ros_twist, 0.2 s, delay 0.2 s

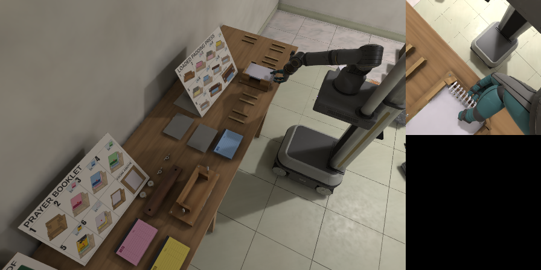R 439 103 54, 83 -9 -55, -55 -11 -83, 30, tips 12 9 105, 19 52 106, 3 51 105. Base. Camera 274 1292 1097, 27 -50 -82, -88 -47 0

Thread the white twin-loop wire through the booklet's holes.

twist: {linear: {x: -0.009, y: -0.001, z: 0.010}, angular: {x: 0.00, y: 0.00, z: 0.00}}
gripper: {position: 0.029}
thumb: {thumb_x: 0.000, thumb_y: 0.000, thumb_z: 0.000}
index: {index_x: 0.000, index_y: 0.000, index_z: 0.000}
middle: {middle_x: 0.000, middle_y: 0.000, middle_z: 0.000}
cmd_vel: {linear: {x: 0.000, y: 0.000}, angular: {z: 0.00}}
